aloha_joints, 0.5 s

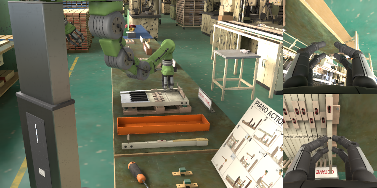R joints -5 27 20 63 127 138 86, 610 -154 82, 3 -1 -100, 70 72 1, 6, tips 18 -10 146, 18 11 147, -18 11 146, -18 -10 146. L joints 52 -3 80 56 147 162 -8, 467 463 310, 52 -24 -82, 4 96 -26, 21, tips 18 18 146, 18 -19 147, -18 -19 146, -18 19 146. Torso joints 720. Base. Camera -759 -1058 634, 73 59 -34, 63 -78 0
[0.909, -0.047, 1.388, 0.983, 2.571, 2.820, -0.144, 0.17, 0.018, 0.018, 0.146, 0.018, -0.019, 0.147, -0.018, -0.019, 0.146, -0.018, 0.019, 0.146, -0.087, 0.470, 0.347, 1.094, 2.213, 2.406, 1.509, 0.04, 0.018, -0.010, 0.146, 0.018, 0.011, 0.147, -0.018, 0.011, 0.146, -0.018, -0.010, 0.146, 0.720, 0.000, 0.000, 0.000]

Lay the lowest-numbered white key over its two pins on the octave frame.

[0.908, -0.045, 1.386, 0.983, 2.572, 2.819, -0.143, 0.17, 0.018, 0.019, 0.146, 0.018, -0.019, 0.146, -0.018, -0.019, 0.146, -0.018, 0.019, 0.146, -0.086, 0.477, 0.326, 1.090, 2.236, 2.375, 1.531, 0.00, 0.018, -0.011, 0.146, 0.018, 0.013, 0.147, -0.018, 0.012, 0.146, -0.018, -0.011, 0.147, 0.720, 0.000, 0.000, 0.000]
